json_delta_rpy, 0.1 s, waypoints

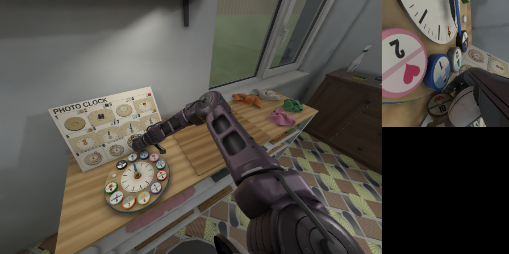R 619 -34 26, 63 -15 -76, 7 99 -14, 35, tips 13 4 105, 13 67 106, 5 37 63, -8 34 56, -18 33 50. Base. Camera 124 -43 556, 64 -37 -67, -50 -87 0

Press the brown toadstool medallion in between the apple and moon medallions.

{"arm": {"position": {"x": -0.2, "y": 0.6, "z": -0.2}, "rotation": {"roll": 0.0, "pitch": 0.2, "yaw": -0.6}, "grip": 0.43, "thumb": {"thumb_x": 0.0, "thumb_y": -0.9, "thumb_z": 0.0}, "index": {"index_x": 0.0, "index_y": -7.8, "index_z": 0.0}, "middle": {"middle_x": -0.2, "middle_y": 0.0, "middle_z": -0.8}, "ring": {"ring_x": 0.0, "ring_y": 0.0, "ring_z": -0.9}, "little": {"little_x": 0.1, "little_y": 0.0, "little_z": 0.1}}, "base": {"forward": 0.0, "left": 0.4, "turn_left": 0.0}}
